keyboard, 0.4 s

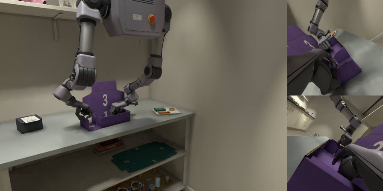R -210 436 1288, -34 90 -28, -70 -44 -56, 13, tips 15 27 123, 22 67 125, 5 43 74, -11 40 66, -27 37 59. L -372 400 1157, 9 99 7, -77 12 -63, 0, tips 17 -37 101, 22 -61 110, 5 -43 74, -11 -40 66, -27 -38 59. Base. Camera 461, 0 21 98, 100 0 0

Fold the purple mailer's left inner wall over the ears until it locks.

R> z20 thumb -1 1 1 L> thumb 0 -4 0 index -1 6 0
